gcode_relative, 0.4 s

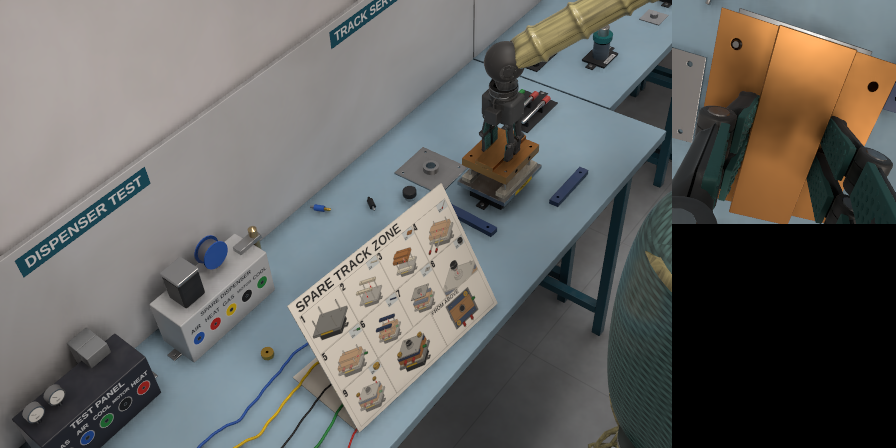R 701 -187 138, 0 0 -100, -98 -18 0, 48. Base. Camera -333 953 1440, 60 -38 -70, -62 -78 -11

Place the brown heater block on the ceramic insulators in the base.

G91 G1 X0.6 Y0.5 Z-9.6 A0.0 B0.0 C0.0 S37.8
